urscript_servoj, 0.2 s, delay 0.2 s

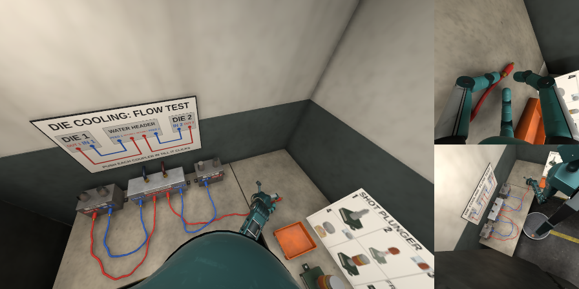R joints 31 0 87 19 -46 68, 465 -271 40, 37 -72 -59, -65 -65 40, 30, tips 0 -23 152, 20 12 152, -20 12 153. Torso joints 837. Base. Camera 109 8 852, 68 7 -73, 10 -99 0
servoj([0.5329, 0.0025, 1.5243, 0.3374, -0.7968, 1.1860])
rq_move(203)
set_thumb([0.000, -0.023, 0.152])
set_index([0.020, 0.012, 0.152])
set_middle([-0.020, 0.012, 0.153])
set_torso([0.837])
set_base([0.000, 0.000, 0.0000])

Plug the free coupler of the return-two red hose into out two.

servoj([0.5619, 0.0628, 1.4014, 0.3777, -0.7454, 1.1276])
set_thumb([0.000, -0.024, 0.153])
set_index([0.020, 0.011, 0.152])
set_middle([-0.020, 0.011, 0.152])
set_base([0.000, 0.000, -0.0003])
